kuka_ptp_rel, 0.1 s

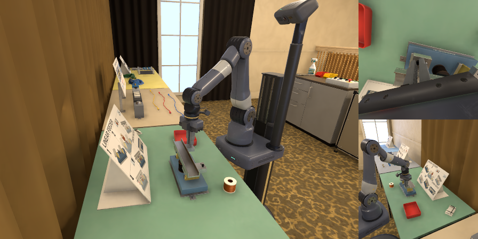R joints -7 20 100 0 60 -7, 433 49 120, 0 0 -100, -25 97 0, 8. Torso joints 491. Base. Camera 900 779 586, -45 -81 -38, -88 48 2

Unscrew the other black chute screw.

PTP_REL {A1 -0.16, A2 -0.13, A3 0.17, A4 -0.27, A5 -0.27, A6 -12.06}
GRIP(0.0)
